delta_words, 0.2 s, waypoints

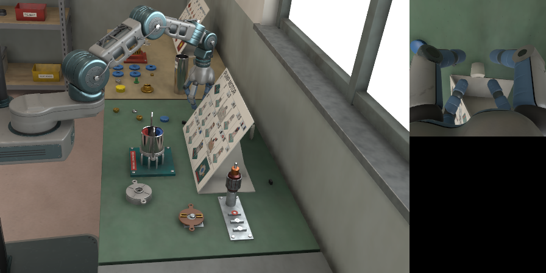R 47 832 1705, 0 100 0, 87 0 -49, 61, tips 0 -40 158, 40 0 158, 0 40 157, -40 0 158. Base. Camera 919, 4 50 86, 100 -8 0

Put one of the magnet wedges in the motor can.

R right 1 down 20 near 2 tipaway 0 close 1t500500500i500500500m500500500r500500500 B500500500
